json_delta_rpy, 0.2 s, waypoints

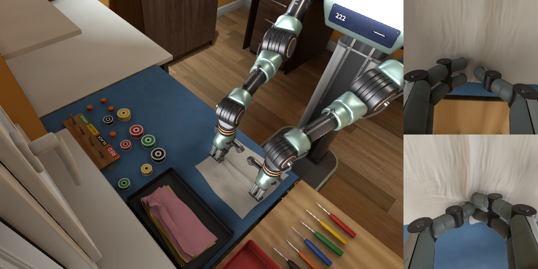R 626 -99 15, -1 0 -100, 100 -1 -1, 0, tips 0 -3 139, 12 9 142, -12 9 142. L 634 94 15, 0 0 -100, -100 0 0, 8, tips 0 13 143, 12 -12 144, -12 -12 144. Base. Camera 1108 242 837, -46 -44 -77, -73 68 5

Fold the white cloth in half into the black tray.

{"right": {"position": {"x": -1.0, "y": -0.1, "z": 0.4}, "rotation": {"roll": 0.1, "pitch": -0.6, "yaw": 0.5}, "grip": 0.03, "thumb": {"thumb_x": 0.0, "thumb_y": -6.6, "thumb_z": 4.9}, "index": {"index_x": 0.0, "index_y": 2.0, "index_z": 2.0}, "middle": {"middle_x": 0.0, "middle_y": 2.0, "middle_z": 3.1}}, "left": {"position": {"x": 0.3, "y": -0.1, "z": 1.1}, "rotation": {"roll": 0.2, "pitch": -0.5, "yaw": -0.1}, "grip": 0.23, "thumb": {"thumb_x": 0.0, "thumb_y": 10.9, "thumb_z": 2.8}, "index": {"index_x": 0.0, "index_y": -10.1, "index_z": 3.5}, "middle": {"middle_x": 0.0, "middle_y": -11.5, "middle_z": 3.5}}, "base": {"forward": -0.1, "left": 0.0, "turn_left": 0.0}}
